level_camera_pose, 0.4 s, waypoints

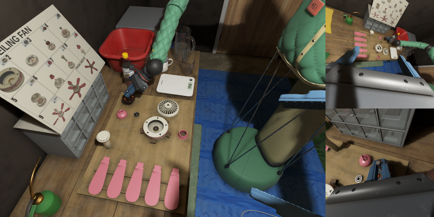R -201 703 684, -73 62 -30, -38 0 93, 11. L 134 194 101, -57 60 56, 42 -38 83, 110. Camera 792, -1 77 64, 100 1 0
R450676421427562470462500593011 L534549275443560556542462583110

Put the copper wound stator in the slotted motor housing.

R463668405430561463453500588000 L534548275443560556542462583110
